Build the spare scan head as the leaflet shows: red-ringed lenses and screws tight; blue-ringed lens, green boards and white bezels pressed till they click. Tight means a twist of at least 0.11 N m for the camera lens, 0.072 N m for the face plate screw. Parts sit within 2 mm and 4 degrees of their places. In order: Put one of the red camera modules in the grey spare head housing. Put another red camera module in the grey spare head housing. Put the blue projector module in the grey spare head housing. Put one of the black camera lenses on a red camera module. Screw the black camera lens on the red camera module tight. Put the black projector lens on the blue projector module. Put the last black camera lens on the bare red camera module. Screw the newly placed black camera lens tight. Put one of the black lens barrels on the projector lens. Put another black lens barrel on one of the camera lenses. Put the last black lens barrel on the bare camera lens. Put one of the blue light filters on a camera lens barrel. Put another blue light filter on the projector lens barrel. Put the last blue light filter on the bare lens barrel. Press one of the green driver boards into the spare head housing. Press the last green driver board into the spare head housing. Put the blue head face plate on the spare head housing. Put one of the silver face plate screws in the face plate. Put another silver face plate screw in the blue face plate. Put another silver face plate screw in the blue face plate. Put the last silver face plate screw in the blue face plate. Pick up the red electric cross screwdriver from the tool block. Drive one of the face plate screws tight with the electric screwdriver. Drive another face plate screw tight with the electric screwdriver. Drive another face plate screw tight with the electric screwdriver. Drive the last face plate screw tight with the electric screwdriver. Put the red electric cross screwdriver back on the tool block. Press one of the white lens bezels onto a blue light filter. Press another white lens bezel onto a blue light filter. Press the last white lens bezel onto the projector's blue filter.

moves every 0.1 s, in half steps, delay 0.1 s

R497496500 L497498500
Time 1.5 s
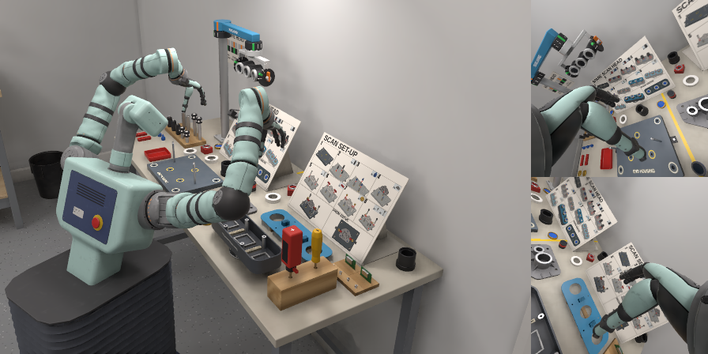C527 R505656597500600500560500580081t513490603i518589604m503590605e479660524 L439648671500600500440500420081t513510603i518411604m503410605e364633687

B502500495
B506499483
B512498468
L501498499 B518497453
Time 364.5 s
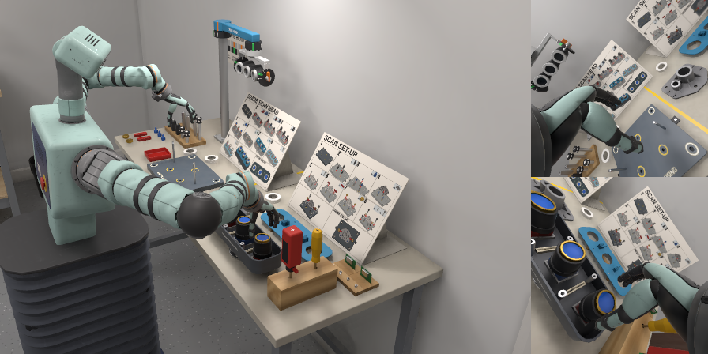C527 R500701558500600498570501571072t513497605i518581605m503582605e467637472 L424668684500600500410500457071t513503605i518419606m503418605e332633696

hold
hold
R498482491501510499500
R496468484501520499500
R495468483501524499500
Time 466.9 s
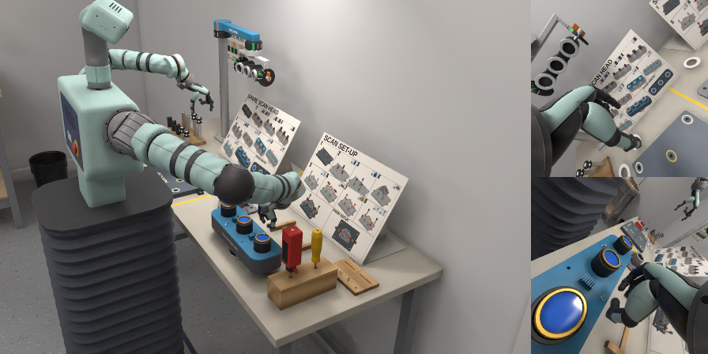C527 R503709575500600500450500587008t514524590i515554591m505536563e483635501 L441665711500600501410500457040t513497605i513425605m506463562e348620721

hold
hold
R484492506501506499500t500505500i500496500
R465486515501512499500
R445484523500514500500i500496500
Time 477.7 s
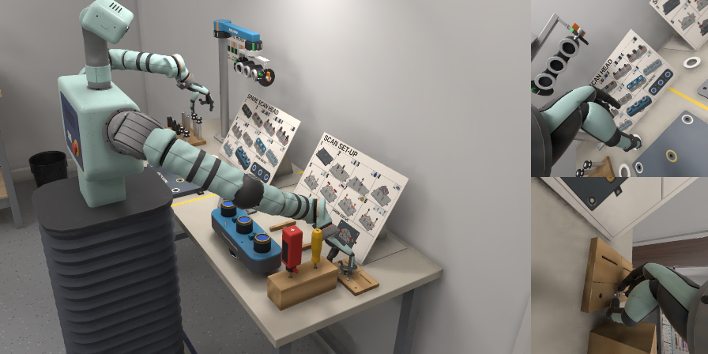C527 R558735549487587452596500473006t514526591i515553592m505536563e489659537 L441665711500600500410500457040t513497605i513425605m506463562e347620721

Ri500496500
Ri500497500
Rt500502500
R499500499t500499499i500499499
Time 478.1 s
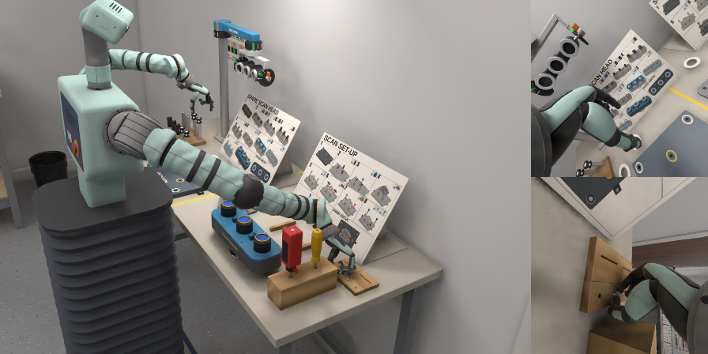C527 R558735549487587452596500473001t514529591i515549592m505536563e489659537 L441665711500600500410500457040t513497605i513425605m506463562e347620721

Ri500498499m500500498
Rt501501499i501497499m500500497
hold
Ri500498500m500500497
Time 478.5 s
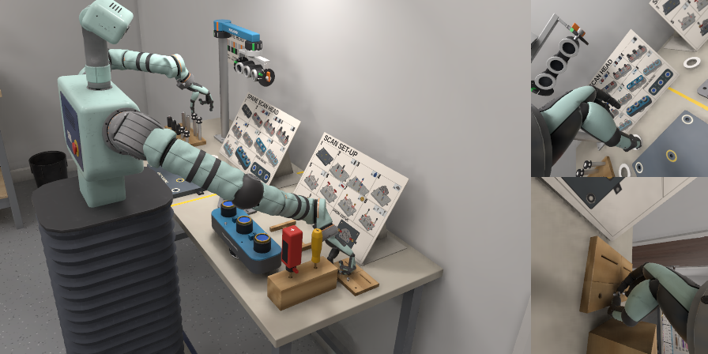C527 R558735549487587452596500473001t514529590i516548591m505536560e489659537 L441665711500600500410500457040t513497605i513425605m506463562e348620721

R497496500
hold
R499494499t500502499
R500492500
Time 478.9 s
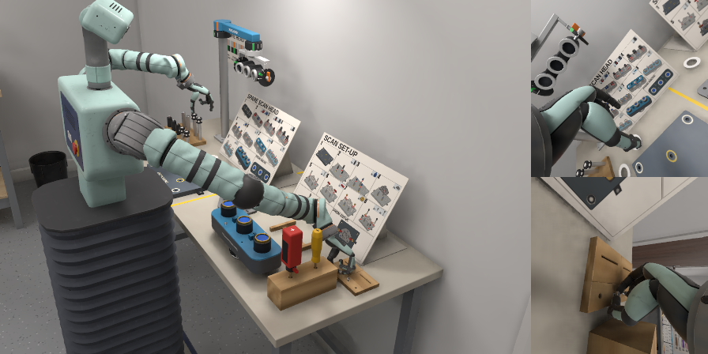C527 R558735549487587452596500473000t515529590i515547591m505536558e489659537 L441665711500600500410500457040t513497605i513425605m506463562e348620721

R500482500500498500500
R497464500501492499500
R487444507504476499500
R472426514510456499500e500440402
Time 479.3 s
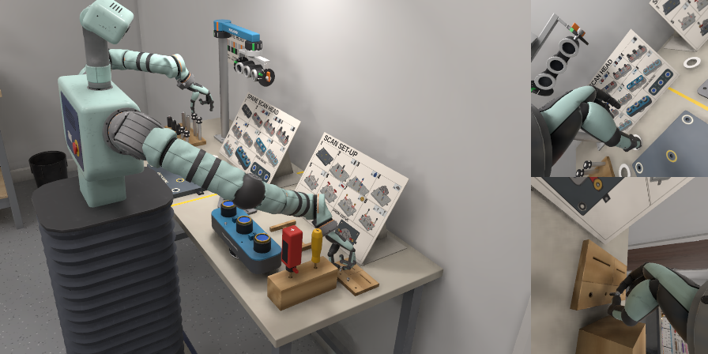C527 R558729550490587452598500478000t515529590i515548592m505536558e489657533 L441665711500600500410500457040t513497605i513425605m506463562e347620721

R456416524514444501500
R440418536515442502500
R432424544514442503500
R427428551513442505500
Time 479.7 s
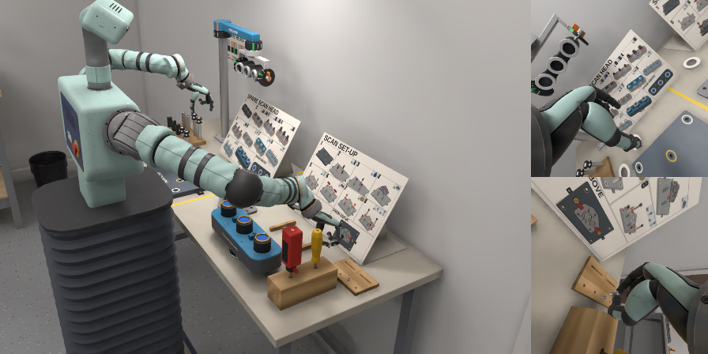C527 R548712556509591461598499520000t515529590i515548592m505536558e487643511 L441665711500600501410500457040t513497605i513425605m506463562e347620721

R426436552511442506500
R424444553511440509500
R424452553512440510500
R426460552512440510500
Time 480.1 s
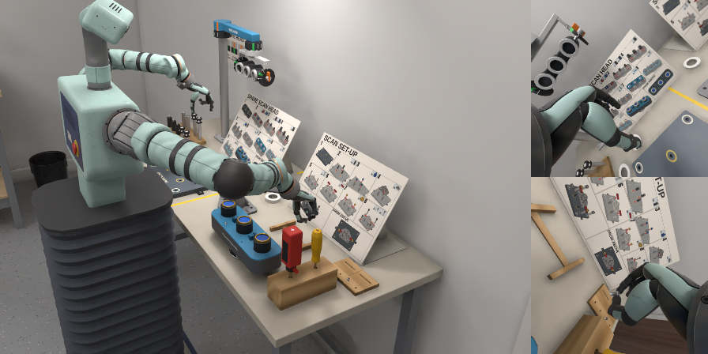C527 R532699568520595475579500561000t515529590i515548592m505536558e483631500 L441665711500600500410500457040t513497605i513425605m506463562e348620721

R427470551511438512500
R430478551509436513500i500497499m500501499
R428488552508438515500
R427496556505438514500e514488515
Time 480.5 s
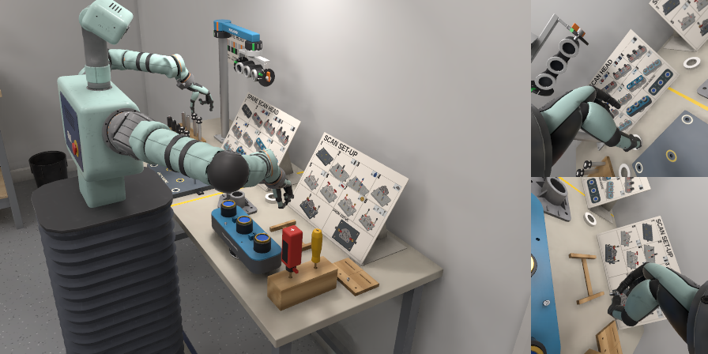C527 R516694580520598490543500591000t515529590i515547592m505537557e480624496 L441665711500600501410500457040t513497605i513425605m506463562e348620721

R425504558505438514500e521496526
R424512559504438516500
R428524555501438516500
R437534550499438514500
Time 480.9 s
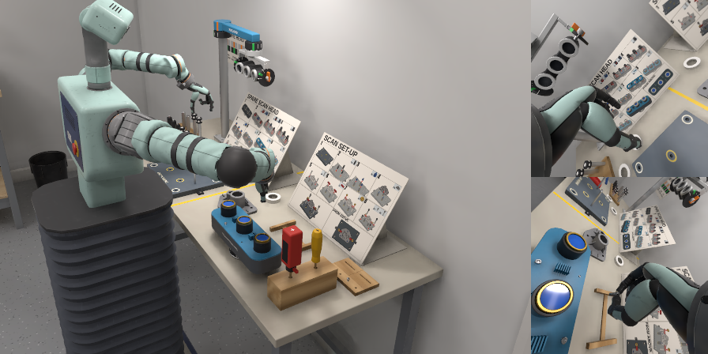C527 R499697593511599499497501600000t515529590i515547592m505537557e485624502 L441665711500600501410500457040t513497605i513425605m506463562e348620721

R452542536499440514500
R469548523498446513500
R484546512497462508500
R493538504498482504500
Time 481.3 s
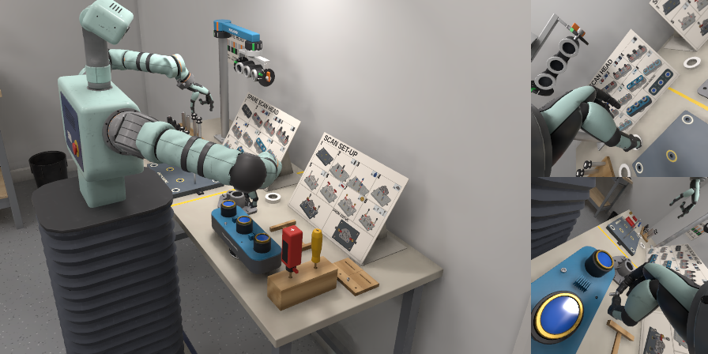C527 R490707600501600500456500590000t515529590i515547592m505537557e490633513 L441665711500600501410500457040t513497605i513425605m506463562e348620721

R497526500
R496510498
hold
hold
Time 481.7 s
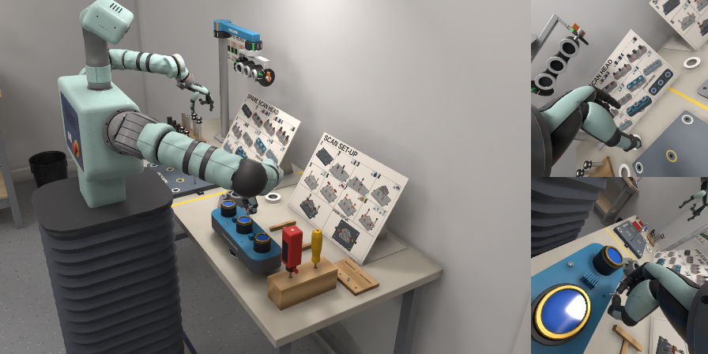C527 R489712600500600500452500587000t515529590i515547592m505537557e490638516 L441665711500600501410500457040t513497605i513425605m506463562e347620721

hold
R507508499
R511516498
R504512499
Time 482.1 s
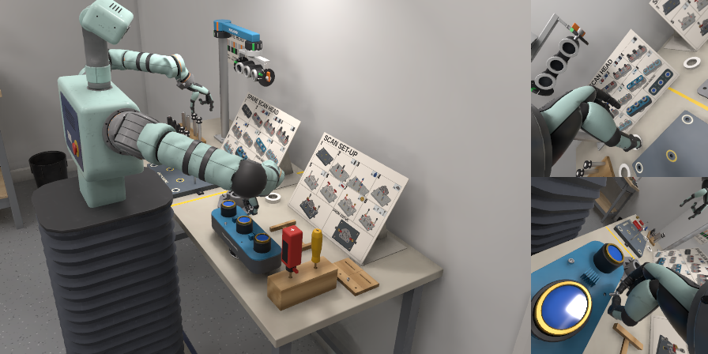C527 R490714600500600500452500588000t515529590i515547592m505537557e490639516 L441665711500600500410500457040t513497605i513425605m506463562e348620721

R497506500
R494502500
R494502500
R496502501
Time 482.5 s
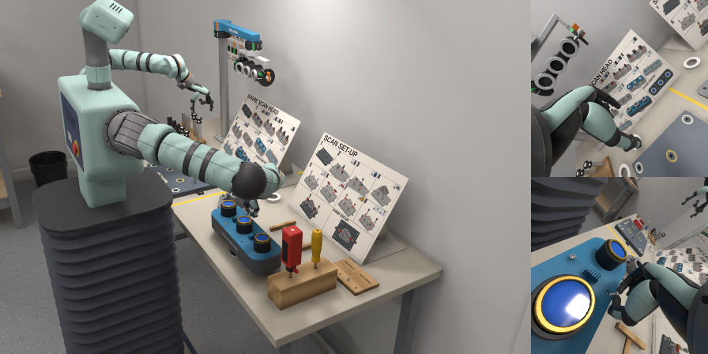C527 R490716600500600500452500588000t515529590i515547592m505537557e490641517 L441665711500600500410500457040t513497605i513425605m506463562e348620721

hold
R497500500
R494502500
hold
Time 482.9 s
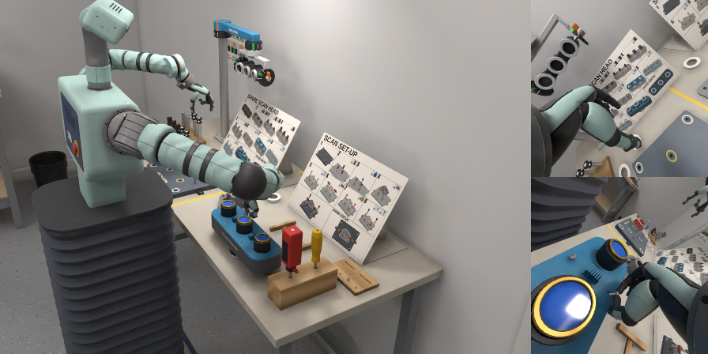C527 R490717600500600500452500588000t515529590i515547592m505537557e490641517 L441665711500600500410500457040t513497605i513425605m506463562e348620721

R496500498
R496500498
R494498497
R493498495
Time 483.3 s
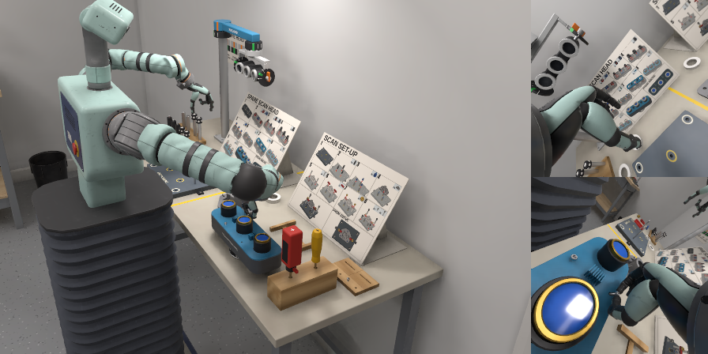C527 R489717600500600500452500588000t515529590i515547592m505537557e490642517 L441665711500600500410500457040t513497605i513425605m506463562e348620721

R493498493
R493496493
R493496495
R496498498
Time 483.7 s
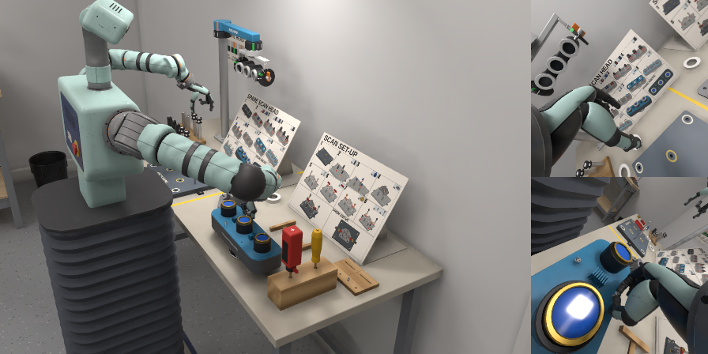C527 R488717599500600500452500588000t515529590i515547592m505537557e490641516 L441665711500600500410500457040t513497605i513425605m506463562e348620721

hold
R500498500
R501498499
R501500499
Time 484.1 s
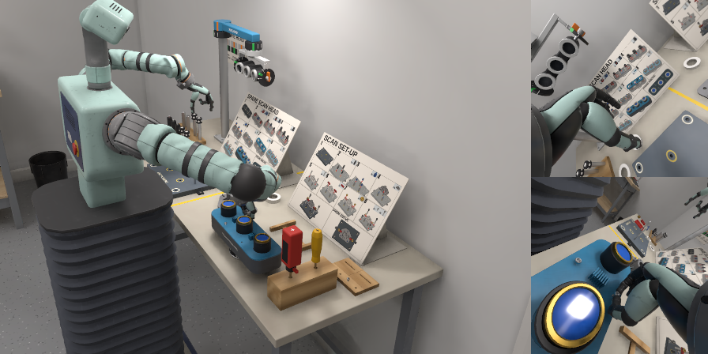C527 R488717599500600500452500588000t515529590i515547592m505537557e490641516 L441665711500600500410500457040t513497605i513425605m506463562e348620721

hold
hold
hold
Rt500501500i500499499
Rt500500499i500499500
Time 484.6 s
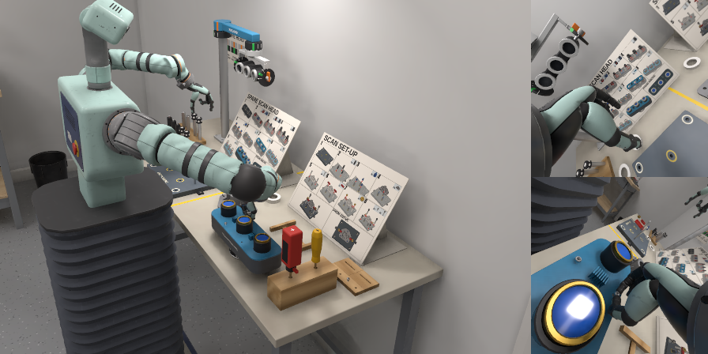C527 R488718599500600500452500588000t515529590i515547592m505537557e490642516 L441665711500600500410500457040t513497605i513425605m506463562e348620721

Rt500499500i500501500
Rt500498500i500502500
Rt500497500i500503500
Rt500497500i499503500
